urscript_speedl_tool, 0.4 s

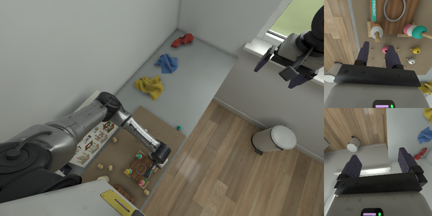R 345 341 253, 0 100 0, -83 0 56, 94. L -35 840 18, -18 97 -18, -71 0 70, 43. Base. Camera 1790, 0 92 38, 100 0 0

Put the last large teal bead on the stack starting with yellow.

speedl(in_tool([0.000, 0.000, 0.000, 0.00, 0.00, 0.00]), a=5) # right
rq_move(0) # right
speedl(in_tool([-0.275, 0.046, 0.007, 0.00, -0.56, 0.00]), a=5) # left
rq_move(139) # left
set_base([0.000, 0.000, 0.000])
